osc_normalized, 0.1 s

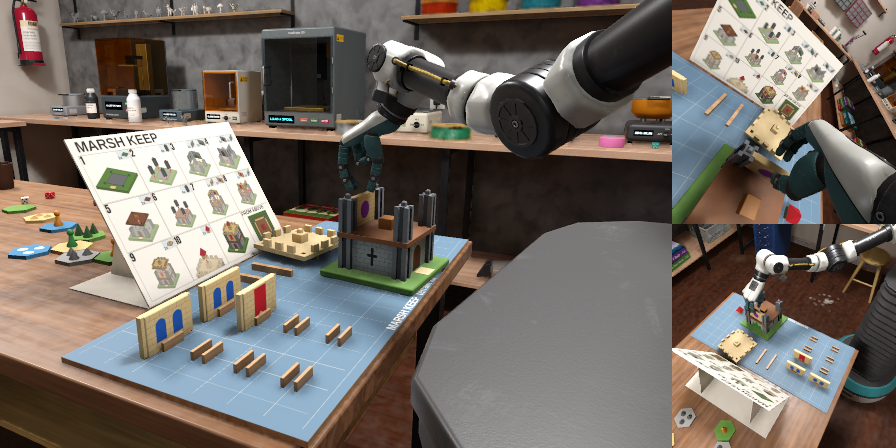R 601 -538 172, -2 -3 -100, 100 6 -2, 24, tips 15 27 125, 24 66 126, 7 65 125, -10 42 58, -22 41 54. Base. Camera 88 248 357, 57 -78 -27, -81 -59 0

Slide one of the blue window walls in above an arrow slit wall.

[0.020, 0.110, 0.050, 0.000, 0.000, 0.000, 0.49, 0.000, 0.000, 0.000, 0.000, 0.000, 0.000, 0.000, 0.000, 0.000, 0.000, 0.000, 0.000, -0.006, 0.002, -0.007, 0.000, 0.000, 0.000]
